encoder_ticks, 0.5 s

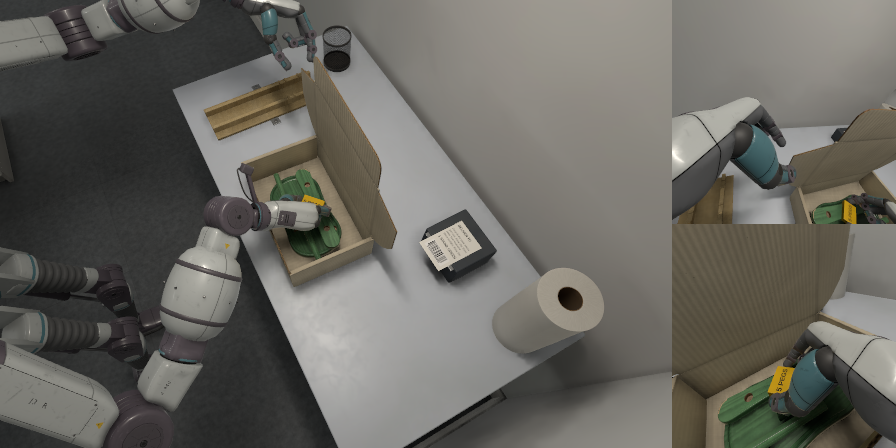R joints 41 35 -39 114 3 -73 106, 733 -140 54, 45 45 -77, 71 -71 0, 34, tips 23 21 153, 21 94 155, 9 56 79. L joints 66 37 -33 95 66 -62 49, 826 121 274, 0 -71 -71, -100 0 0, 23, tips 21 -28 154, 23 -88 155, 8 -54 93. Torso joints 521. Base. Camera 574 -627 992, 19 39 -90, 90 -43 0
2509,2448,1604,3341,2083,1222,3259,34,23,21,153,21,94,155,9,56,79,2796,2474,1667,3127,2800,1345,2603,23,21,-28,154,23,-88,155,8,-54,93,521,0,0,2048

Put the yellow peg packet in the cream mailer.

2529,2456,1608,3365,2107,1189,3253,42,23,14,153,21,100,155,9,55,82,2794,2473,1667,3126,2800,1346,2602,22,22,-27,153,22,-88,155,8,-55,93,521,0,0,2048
